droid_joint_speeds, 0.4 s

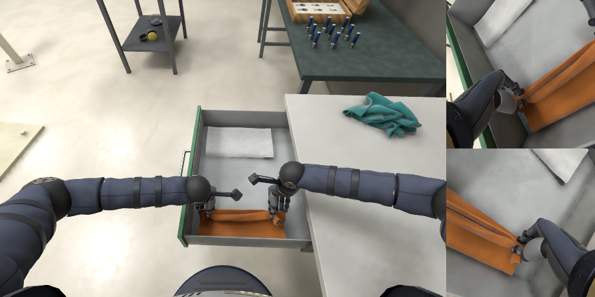R joints 50 43 -92 101 52 -68 69, 368 -171 696, -58 2 -81, 81 -4 -58, 0, tips 22 36 125, 21 53 127, 3 47 124, -13 47 121, -27 49 110. L joints 47 27 -93 102 32 -73 80, 374 45 697, -37 2 -93, -92 9 37, 3, tips 13 -35 125, 22 -51 126, 8 -53 126, -13 -49 123, -28 -49 110. Torso joints 706. Base. Head 0 54. Camera 123 0 1408, 59 0 -81, 0 -100 0

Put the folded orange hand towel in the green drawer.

[0.00, -0.04, 0.01, -0.11, 0.05, 0.03, -0.07, 1.00, 0.000, 0.000, 0.000, 0.000, 0.000, 0.000, 0.000, 0.000, 0.000, 0.000, 0.000, 0.000, 0.000, 0.000, 0.000, 0.01, -0.03, 0.02, -0.11, 0.05, 0.06, -0.07, 1.00, 0.000, 0.000, 0.000, 0.000, 0.000, 0.000, 0.000, 0.000, 0.000, 0.000, 0.000, 0.000, 0.000, 0.000, 0.000, 0.000, 0.000, 0.000, 0.000, 0.00, 0.00]
